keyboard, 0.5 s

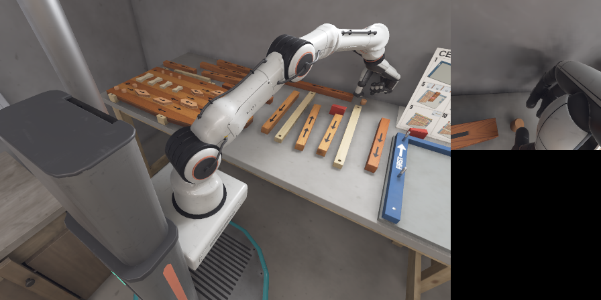R 626 510 884, 0 100 0, 96 0 29, 23, tips 23 35 155, 24 97 157, 9 62 106, -14 57 94, -31 56 84. Base. Camera 1409, -1 69 73, 100 1 0

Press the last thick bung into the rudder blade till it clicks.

> f9 s2 x7 thumb 1 6 -1 index 0 -6 0
